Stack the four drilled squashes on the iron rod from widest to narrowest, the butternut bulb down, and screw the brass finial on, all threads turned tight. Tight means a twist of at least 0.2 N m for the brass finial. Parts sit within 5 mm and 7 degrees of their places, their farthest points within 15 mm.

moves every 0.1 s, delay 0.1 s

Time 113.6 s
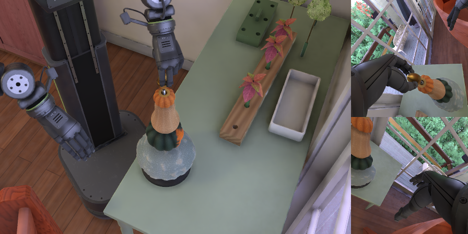C555 R442702373500600501583500445081t513490603i518589604m503589605r489591602l476588586e352631377 L496685407500600500473500596020t513479604i520447605m505446606r492464547l481465542e550621472

L500506501
L500507502
L500507502
L500507501
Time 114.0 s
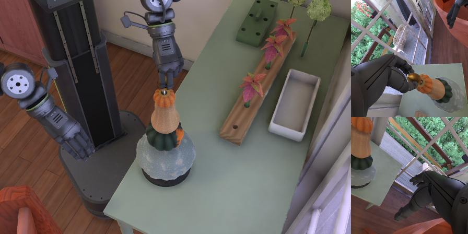C555 R442702373500600501583500445081t513490603i518589604m503589605r489591602l476588586e352631377 L496687407500600500473500596020t513479604i520447605m505446606r492464547l481465542e550622471

L500507501
L500507501
L499506502
L499504502
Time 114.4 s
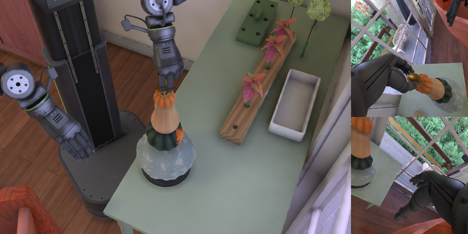C555 R442702373500600501583500445081t513490603i518589604m503589605r489591602l476588586e352631377 L496690407500600499473501596020t513479604i520447605m505446606r492464547l481465542e550624471

L499502502
hold
hold
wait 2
L499500502500507501500e502497506
